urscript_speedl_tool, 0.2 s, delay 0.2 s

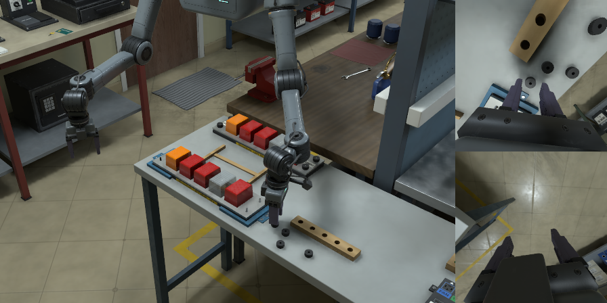R -521 1091 1610, 0 100 0, -97 0 -26, 80. L 136 1112 1279, 0 100 0, -33 0 -94, 37. Base. Camera 1154, -1 56 83, 100 1 0

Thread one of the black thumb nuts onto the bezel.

speedl(in_tool([0.000, 0.000, 0.000, 0.00, 0.00, 0.00]), a=5) # right
rq_move(38) # right
speedl(in_tool([-0.002, -0.001, 0.054, 0.00, 0.00, 0.30]), a=5) # left
rq_move(154) # left
set_base([0.000, 0.000, 0.00])
